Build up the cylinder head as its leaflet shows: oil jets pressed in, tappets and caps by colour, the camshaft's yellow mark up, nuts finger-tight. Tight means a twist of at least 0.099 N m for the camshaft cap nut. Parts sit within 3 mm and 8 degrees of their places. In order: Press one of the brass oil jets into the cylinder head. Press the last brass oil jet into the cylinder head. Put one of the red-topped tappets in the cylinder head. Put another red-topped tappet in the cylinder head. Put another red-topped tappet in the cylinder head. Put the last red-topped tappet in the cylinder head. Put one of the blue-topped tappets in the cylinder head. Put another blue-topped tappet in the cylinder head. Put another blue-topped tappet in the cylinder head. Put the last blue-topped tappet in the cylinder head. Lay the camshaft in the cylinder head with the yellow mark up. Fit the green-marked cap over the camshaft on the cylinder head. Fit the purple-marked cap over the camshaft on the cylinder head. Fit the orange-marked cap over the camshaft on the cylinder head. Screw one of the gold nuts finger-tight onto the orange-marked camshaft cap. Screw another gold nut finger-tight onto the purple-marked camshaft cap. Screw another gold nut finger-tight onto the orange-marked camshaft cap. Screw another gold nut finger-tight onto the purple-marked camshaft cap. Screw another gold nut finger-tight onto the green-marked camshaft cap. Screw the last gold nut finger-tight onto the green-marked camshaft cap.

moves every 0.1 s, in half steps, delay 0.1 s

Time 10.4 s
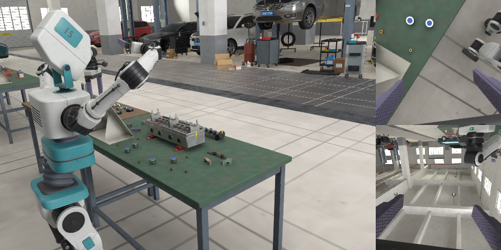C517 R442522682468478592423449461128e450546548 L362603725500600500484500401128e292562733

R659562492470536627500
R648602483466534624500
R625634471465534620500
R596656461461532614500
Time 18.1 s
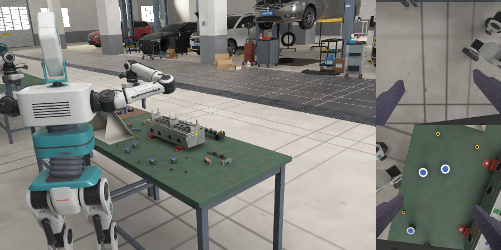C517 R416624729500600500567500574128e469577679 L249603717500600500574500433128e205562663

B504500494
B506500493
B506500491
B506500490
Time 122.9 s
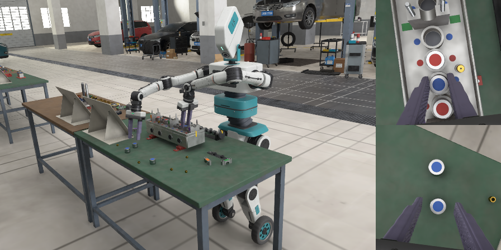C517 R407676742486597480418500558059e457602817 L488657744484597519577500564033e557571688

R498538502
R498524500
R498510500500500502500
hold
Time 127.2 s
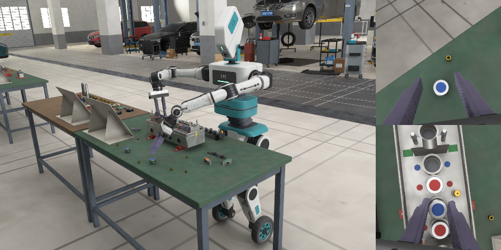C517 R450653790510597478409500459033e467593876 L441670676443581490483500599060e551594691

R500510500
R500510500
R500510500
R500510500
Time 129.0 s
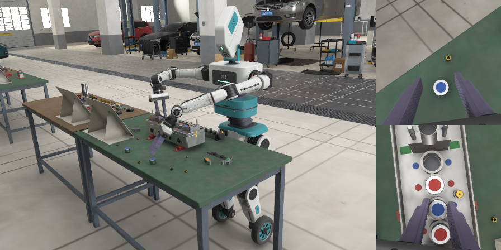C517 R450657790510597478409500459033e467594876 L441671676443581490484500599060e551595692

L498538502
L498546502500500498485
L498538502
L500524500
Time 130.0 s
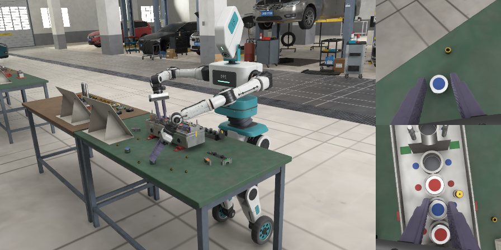C517 R450657790510597478409500459033e467594876 L440681677443582491483500599045e549602695

hold
hold
L500500500500500500466
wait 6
R496482497 L500480500
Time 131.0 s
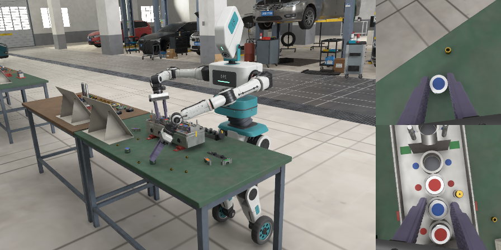C517 R450657790510597478409500459045e467594876 L440681677444582490483500599033e549602695

R490466486 L500456502500502500500
R472468458496506499500 L504430513500514500500
R452482428494516497504 L510416530500526500500e527444464
R440492415492526497500e478504458 L519416553502532500500e532440462
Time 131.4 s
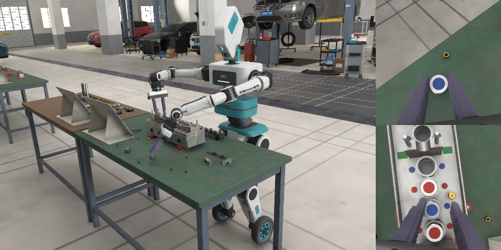C517 R445652784510597476408500462045e463594868 L441670679443582494490500600033e552593690

R436496410488534498508e473504435 L526428572502534498500e533450466
R434498410488538498500 L530436585500534500500e530458472
R434500408486540498504 L532446589500534500500e525462479
R434500410486540500500 L533454592502534498500e522470485
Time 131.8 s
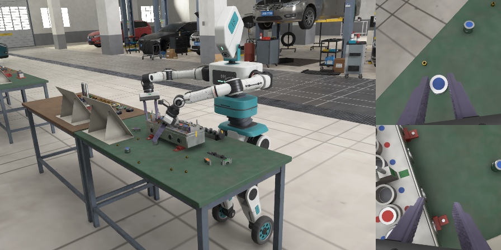C517 R431651764506594466401501486058e458595853 L447654695443582508515501599033e559583683

R434498410486538502500 L537458596502534498500e518476488
R432498409485538504500 L538466598502534500500e516482490
R432502411485540504500 L538472600502532500500e509484495
R432508413485540504500 L538480602500532498500e504488501
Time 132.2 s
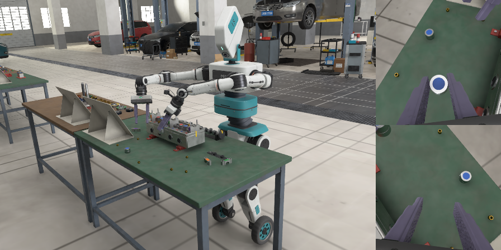C517 R415651742493590456402501519057e455596838 L456645718447582524541500591033e563578681

R433518416487538506503 L540486603500534498500e497494504
R435532420487538508500 L540494603502534500500e493498505
R441544429487538508500 L540498603502532500500
R460562454489536508500 L540498603500532500500
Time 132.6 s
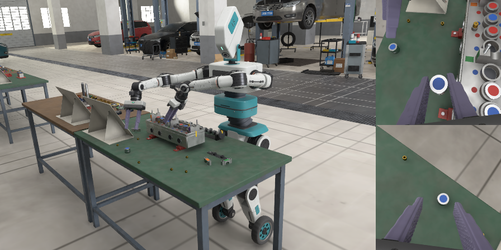C517 R403656727479585453409500542057e456600821 L464643737454582535560500580033e561577682

R477574478489530506500 L540502601500532500500
R489560492493518505500 L538512590500526498500e479504517
R496540499 L530522575502518498500e479506517
R500520500 L518526545502510500500
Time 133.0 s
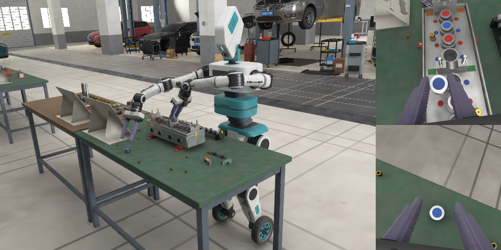C517 R398669722467582453418500557060e458606819 L472645758463582543575500566033e557578686

L506528515
L502518502
hold
hold
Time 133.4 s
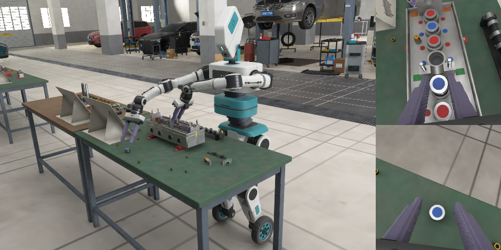C517 R398670723467582453418500557060e458606819 L474650762464582545577499564033e556580686

hold
L500504498
L502508498498500502500
L502510498
L500510498
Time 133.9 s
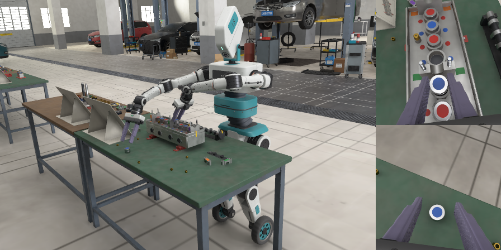C517 R398670723467582453418500557060e458606819 L474651762463582544577501564033e557580686

L500512498
L500510500
L500510500
L500510500
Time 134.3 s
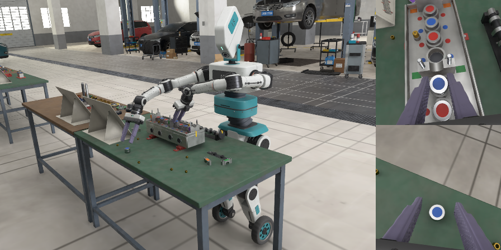C517 R398670723467582453418500557060e458606819 L474653762463582544577501564033e556581686

L500510500
L500510500
L500510500
L500510500
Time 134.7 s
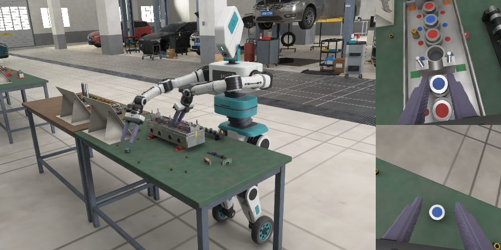C517 R398670723467582453418500557060e458606819 L474656762463582544577501564033e556583686

L500510500
L500512500
L500500500500500500500
hold
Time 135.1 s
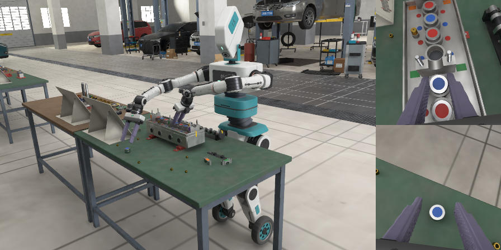C517 R398670723467582453418500557060e458606819 L474656762463581544577501564033e556583686

hold
hold
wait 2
R500502500
R498512500
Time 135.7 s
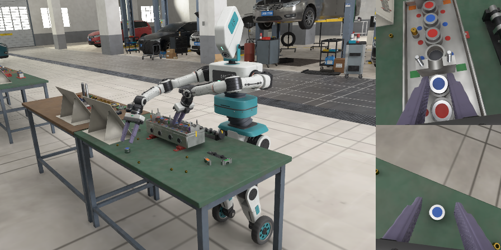C517 R398670723467582453418500557060e458606819 L474656762463582544577501564033e556583686

R498524500500500500494
R498538500
R496544499500500500485
R498538500
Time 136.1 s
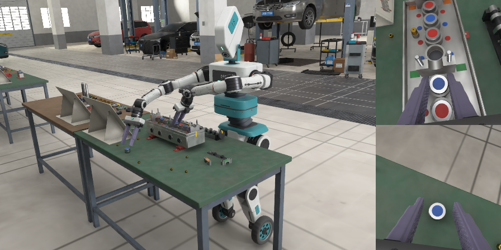C517 R398679722467582453418500557045e459610817 L474656762463582544577501564033e556583686

R498524500
R498512500
hold
hold
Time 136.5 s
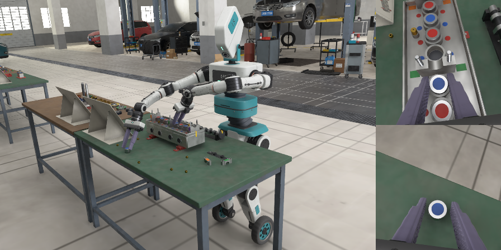C517 R397681722467582453418500557045e460612816 L474656762463582544577501564033e556583686

R500500502500500500460 L500500500500500498513
R500500502500500500460
R500500500500500500460
hold
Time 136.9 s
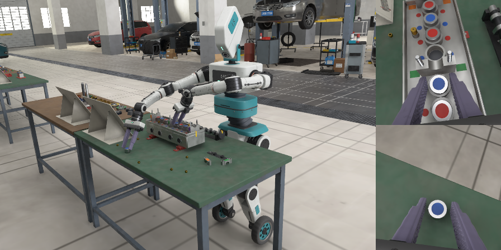C517 R397681722467582453418500557037e460612816 L474656762463582544577500564046e556583686

hold
R500500500500500500490
R500500500500500500490
R500500500500500500490
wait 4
R500480500 L500482500
R504458503500498500500 L500458500
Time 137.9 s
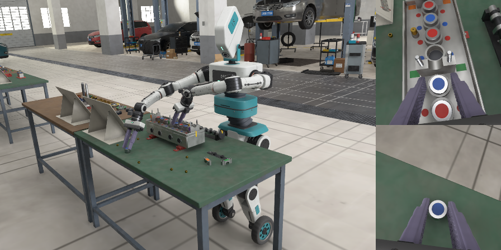C517 R397681722467582453418500557033e459611816 L474656762464582544577500564046e556583686

R513430508500486500500 L500430498496496499500
R524412514500470500500 L500408498494492497500e505436511
R539408526500464500500 L502400498493488493500e506426517
R551416536500462500500 L507402493493486491500e507430519
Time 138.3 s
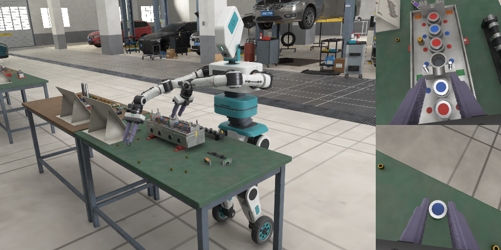C517 R401665725473582449411499545033e456604826 L474639761463583541574501567046e558570688

R559424543500462498500 L526416475491484491500e525436506
R564428546500462498500e495470566 L547436454491484491500e544444488
R570434548500462498500 L565466439491484491500e558458474
R571438553500462498500 L575490430492482489500e566472465
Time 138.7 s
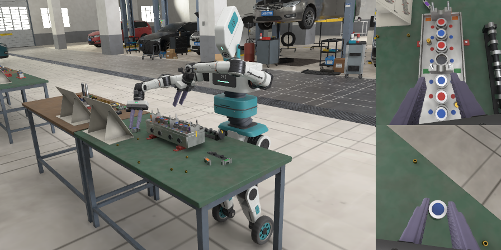C517 R414649734488582444402499519033e456599841 L481622754464588531566501575046e566558686

R573446555500462498500 L579502428492482489500e568482465
R577452557500462500500 L579504428492484489497e571484468
R580460562500462498500 L581504429494484487497e573488470
R582464564500462498500 L581502429494484487497e573494472
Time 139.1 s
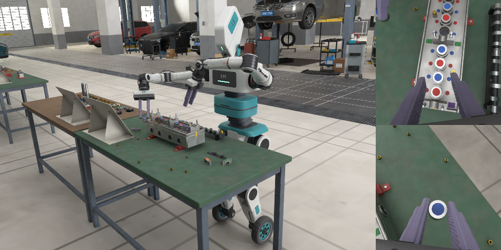C517 R433636748506582443401499488033e458595854 L500622736468593520554501584046e582554678

R584472565500462498500 L581504427494484487500e574498476
R585482567500462498500 L583504427494482487500e574500480
R585488569500460498500 L583502429494482487500e573504484
R585498569500460498500 L581504429494484485500e573508486
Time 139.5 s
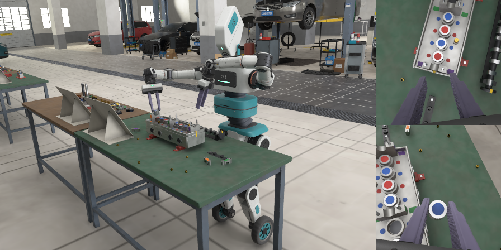C517 R449632760519582446406499465033e462594866 L516622722473595512544501590043e600555673

R576520561502464498500 L581504429494484485500e572512488
R562544549502466498500 L581502429494484485500e572516490
R538566530500472498500 L581502429496482485500e572520494
R516574512500480500500 L583504429496482485500e571524496
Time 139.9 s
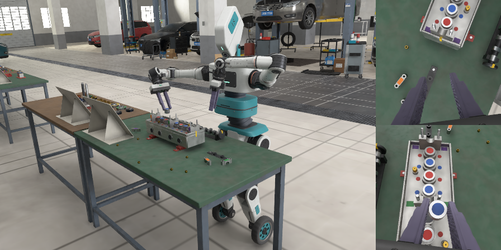C517 R464638772533582453419499442033e466595873 L533622707481598506532501595043e616558671

R503558505500490500500 L583504429496484485500e569526500
R500536502 L583504429496484485500
R500518500 L583502431496482485500
R500506500 L581502431496484485500
